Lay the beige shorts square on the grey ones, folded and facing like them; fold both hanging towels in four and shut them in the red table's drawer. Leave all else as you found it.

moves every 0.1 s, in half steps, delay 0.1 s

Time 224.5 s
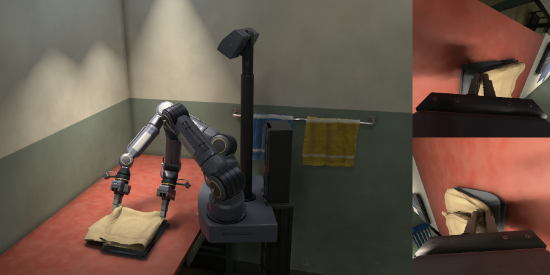C519 R392725658483581443519559579018e449631733 L448725643484581443481441422014e468610638

hold
hold
R502498499500500500509 L501500497500500500509
hold
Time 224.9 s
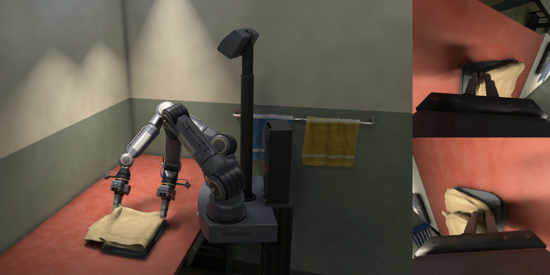C519 R392725658483581443519559579018e449631733 L448725642484581443481441422027e468610638

hold
L502498499
R502498499500500500509 L502498499502500499509
hold
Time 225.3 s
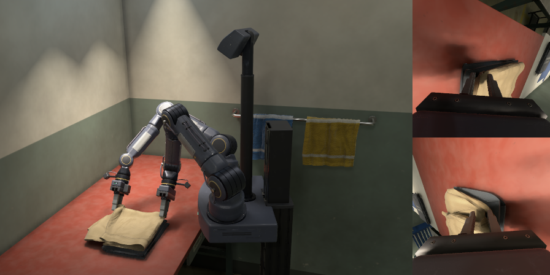C519 R392725658483581443519559579036e449631733 L448725643484581443480441422036e468610638

hold
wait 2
R505490504 L504490507
R507480512500500500503 L506480515501500502503
R509468523 L509468523
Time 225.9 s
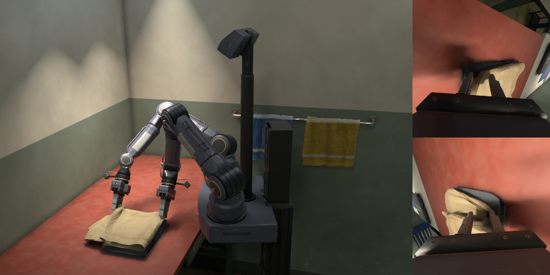C519 R393724658484581443519559579036e450629734 L448724644484581444480441421036e469609638

R510458529502500499504 L512458528500500500504
R512454528 L510454529502500499500
R511454526503502498500 L509454523503500498500
R509452527508506493500 L508452521508500498500
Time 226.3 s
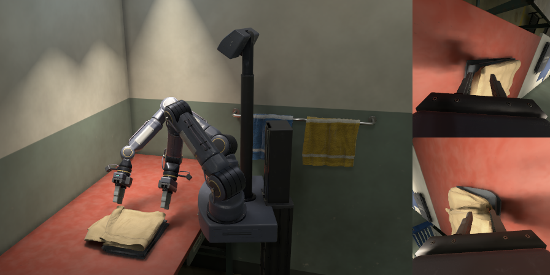C519 R394716665484581444519558579040e456623737 L450715649484582444480442421040e472604636

R510452524511510491500 L509454518510500497500e504474467
R509452523511510491500 L508454516511500496500
R509452523511510491500 L506452515512502497500
R506460518509508492500 L506460510511502498500
